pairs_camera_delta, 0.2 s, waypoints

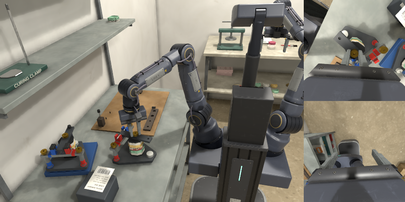R 667 -285 1292, 7 85 53, 96 8 -26, 110. L -74 141 1041, 7 85 52, -95 21 -21, 24. Base. Camera 799, -7 -85 -53

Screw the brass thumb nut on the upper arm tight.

R: position x=+0 y=+0 z=+0 | L: position x=+0 y=+3 z=+3 rotation rx=+0.0 ry=+0.0 rz=+0.1 grip=-7 | base forward=+0 left=+0 turn_left=+0.0
